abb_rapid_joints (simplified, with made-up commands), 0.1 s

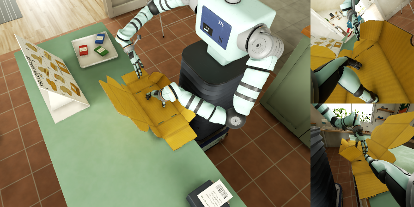R joints 16 55 -24 98 128 -84 -2, 346 -233 853, -51 35 -79, 59 81 -3, 22, tips 47 87 62, 22 118 85, 3 127 88. L joints 36 29 -49 104 67 -72 14, 406 9 834, 1 -2 -100, -39 92 -2, 81, tips 13 7 103, 18 -89 104, 3 -90 105. Torso joints 285. Base. Camera 746 567 1775, -29 -48 -83, -85 52 -1
T_ROB_R: MoveAbsJ [15.7,55.1,-24.0,98.1,127.5,-83.7,-2.1], v10, fine, tool0;
T_ROB_R: g_MoveTo 22.3;
T_ROB_R: Set_thumb [46.8,87.4,62.3];
T_ROB_R: Set_index [22.2,117.5,85.2];
T_ROB_R: Set_middle [3.4,127.1,88.2];
T_ROB_L: MoveAbsJ [36.2,29.3,-48.9,104.3,67.0,-72.1,13.5], v10, fine, tool0;
T_ROB_L: g_MoveTo 80.6;
T_ROB_L: Set_thumb [13.3,6.6,103.2];
T_ROB_L: Set_index [17.6,-89.0,104.2];
T_ROB_L: Set_middle [3.3,-89.6,105.3];
Set_torso [285.3];
Set_base [0.0,0.0,0.0];

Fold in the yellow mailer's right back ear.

T_ROB_R: MoveAbsJ [21.6,53.0,-25.5,85.8,133.9,-87.4,-1.7], v500, fine, tool0;
T_ROB_R: g_MoveTo 22.4;
T_ROB_R: Set_thumb [46.8,87.5,62.3];
T_ROB_R: Set_index [22.7,120.3,81.3];
T_ROB_R: Set_middle [3.5,128.5,85.8];
T_ROB_L: MoveAbsJ [36.5,29.0,-49.4,103.3,67.5,-72.7,13.5], v40, fine, tool0;
T_ROB_L: g_MoveTo 79.4;
T_ROB_L: Set_thumb [13.5,5.0,103.7];
T_ROB_L: Set_index [17.5,-89.1,104.6];
T_ROB_L: Set_middle [5.6,-84.4,106.6];
Set_base [0.0,-0.1,0.0];
